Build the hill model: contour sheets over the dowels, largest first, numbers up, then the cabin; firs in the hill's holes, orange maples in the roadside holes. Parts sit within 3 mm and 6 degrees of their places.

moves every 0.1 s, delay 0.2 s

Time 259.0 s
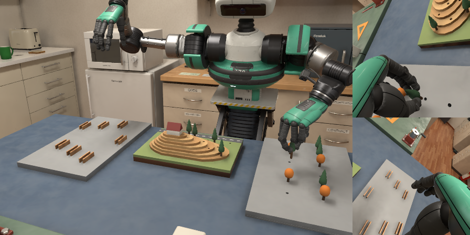C521 R446536523499600501465500406096t515488623i521606624m504606625r487607622l472604602e447542611 L571594441500600500593500538010t515467624i523442625m506442625r490460560l479460554e660569496

L453494525500482501500m500506497l500499498
L454494525500481500500i499506498e466501485
L453494525500481500500e460500484
L454495525500482500500r499499499l500499499e455501486
L456498523500483500500e454501490
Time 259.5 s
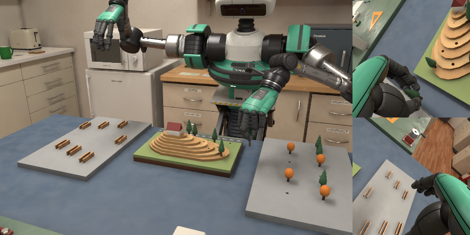C521 R446536523499600501465500406096t515488623i521606624m504606625r487607622l472604602e447542610 L546591455499600500574501567009t515466624i524443625m506442625r491459557l479460552e643571489

L462501520500485500500
L477508513500491500500r500498499
L493513505
L501511500
L501505499
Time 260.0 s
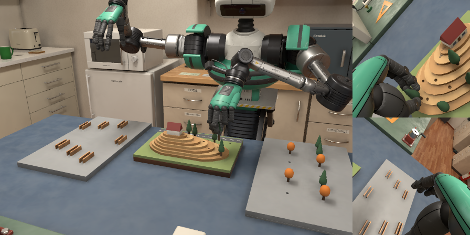C521 R446536523499600501465500406096t515488623i521606624m504606625r487607622l472604602e447542611 L530594464500600500558500581009t515466624i524443625m506442625r490457556l478459551e626573486

hold
L500500501
hold
hold
L500500500501500501500
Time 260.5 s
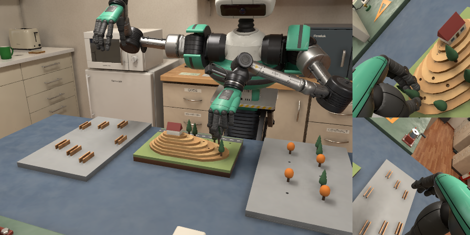C521 R446536523499600501465500406096t515488623i521606624m504606625r487607622l472604602e447542611 L530595464500600500559500581009t515466624i524443625m506442625r490457556l478459551e626573486

L500502500502500504500
L500503499502500506500
L501503500501500504500
L501504500
L500505500
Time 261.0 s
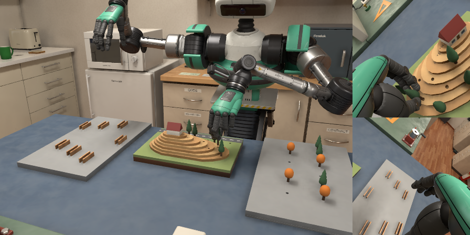C521 R446536523499600501465500406096t515488623i521606624m504606625r487607622l472604602e447542611 L530596464494600502558502581009t515466624i524443625m506442625r490457556l478459551e629575487

L500505500
L500504500
L500504500
L500503500
L500502500
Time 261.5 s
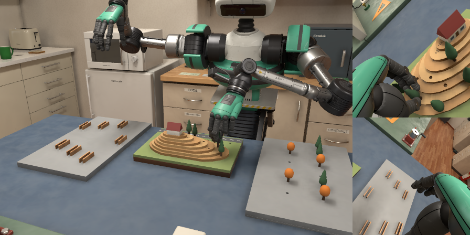C521 R446536523499600501465500406096t515488623i521606624m504606625r487607622l472604602e447542611 L530599463493600502558502581009t515466624i524443625m506442625r490457556l478459551e629576488

hold
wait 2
Lt500494498i499503499m500503499
Lt500501500i500501500m500501500
Li500499500m500499500
Lt500501500i500498500m500498500
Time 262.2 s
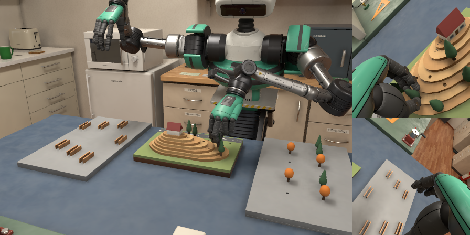C521 R446536523499600501465500406096t515488623i521606624m504606625r487607622l472604602e447542611 L530599463493600502558502581009t515467624i524443625m506442625r490457556l478459551e629576488

Lt500501500i500497500m500497500
Lt500502500i500497500m500497500
Lt500509500i500490500m500491500r500501504l500500502
Lt500514500i500485500m500486500l500501503
Lt500511500r500502507l501502506
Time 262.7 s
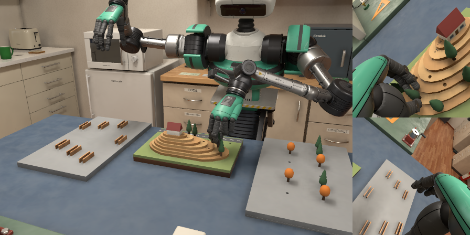C521 R446536523499600501465500406096t515488623i521606624m504606625r487607622l472604602e447542611 L530599463493600502558502581016t515469624i524439625m506438625r490457556l478459551e629576488

hold
Lr500500504l500500503
Lr500500502l500500502
L500495501r500500502l500500502
L500486501
